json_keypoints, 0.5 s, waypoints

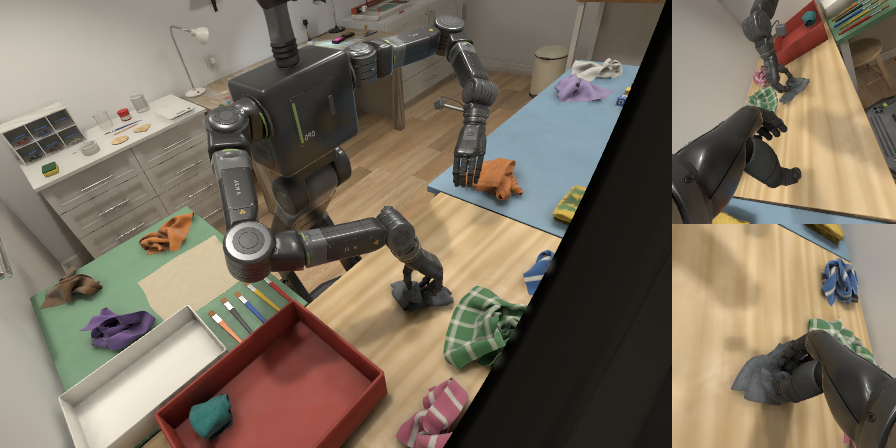R 426 -67 845, -16 -23 -96, 54 80 -28, 19, tips 15 30 124, 21 64 125, 4 65 125, -13 62 121, -27 64 110. L 347 245 968, 3 -7 -100, -37 92 -7, 62, tips 15 -8 124, 21 -85 125, 4 -85 125, -13 -86 122, -28 -88 110. Base. Camera 843 -561 1619, -63 44 -64, 68 72 -17
{"right": {"points": [444.3, -39.6, 960.7, 415.1, -82.7, 850.8, 436.2, -51.6, 840.0], "thumb": [15.3, 30.0, 124.1], "index": [21.0, 63.6, 125.3], "middle": [3.9, 64.6, 125.0], "ring": [-12.8, 62.5, 121.4], "little": [-27.5, 63.9, 109.6]}, "left": {"points": [343.9, 252.9, 1088.0, 331.6, 282.5, 965.4, 362.2, 207.0, 971.3], "thumb": [15.1, -8.2, 124.2], "index": [21.0, -84.9, 125.3], "middle": [3.9, -85.1, 125.4], "ring": [-12.7, -86.1, 121.9], "little": [-28.0, -87.7, 109.7]}, "base": [0.0, 0.0, 0.000]}

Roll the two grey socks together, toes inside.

{"right": {"points": [445.8, -37.6, 957.9, 418.4, -78.6, 847.8, 432.0, -58.8, 839.9], "thumb": [15.4, 36.2, 124.5], "index": [21.0, 54.2, 125.4], "middle": [3.9, 57.2, 125.0], "ring": [-12.8, 54.1, 121.5], "little": [-27.6, 54.9, 109.6]}, "left": {"points": [343.9, 252.9, 1088.0, 331.6, 282.8, 965.4, 362.3, 206.9, 971.3], "thumb": [15.2, -8.0, 124.2], "index": [21.0, -85.1, 125.3], "middle": [3.9, -85.2, 125.4], "ring": [-12.7, -86.3, 121.9], "little": [-27.9, -87.7, 109.7]}, "base": [-0.1, 0.0, 0.000]}
